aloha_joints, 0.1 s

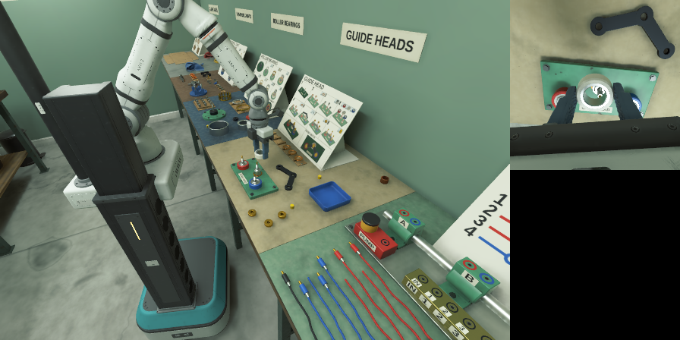R joints 94 29 118 0 33 -32, 28 -460 103, 0 0 -100, -88 -48 0, 49. Torso joints 568. Base. Camera -805 -400 637, 80 -3 -59, -8 -99 -6
[1.639, 0.514, 2.057, -0.006, 0.571, -0.565, 0.45, 0.568, 0.000, 0.000, 0.000]

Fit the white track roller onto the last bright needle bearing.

[1.660, 0.507, 2.091, -0.006, 0.544, -0.588, 0.35, 0.568, 0.000, 0.000, 0.000]
